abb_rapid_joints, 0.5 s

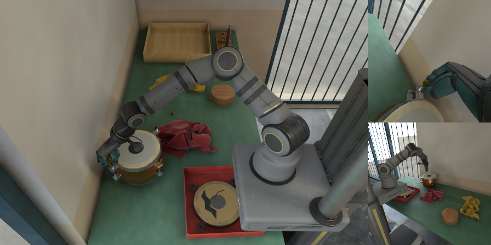R joints 50 56 60 92 -58 27 8, 597 -12 174, 0 0 -100, 94 35 0, 6, tips 13 30 104, 18 48 105, 3 49 105. Torso joints 587. Base. Camera 339 523 945, 1 -69 -73, -100 -2 0
MoveAbsJ [49.9,56.1,59.9,92.2,-58.1,27.2,7.7], vmax, fine, tool0;
g_MoveTo 5.7;
Set_thumb [13.1,30.0,104.1];
Set_index [17.6,47.9,105.2];
Set_middle [3.2,48.9,105.3];
Set_torso [586.6];
Set_base [0.0,0.0,0.0];

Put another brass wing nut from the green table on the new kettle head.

MoveAbsJ [49.8,56.0,59.2,92.9,-58.4,26.2,8.2], vmax, fine, tool0;
g_MoveTo 0.0;
Set_thumb [12.5,36.9,102.0];
Set_index [17.8,43.7,104.1];
Set_middle [4.1,43.9,103.2];
Set_base [0.0,0.2,0.0];
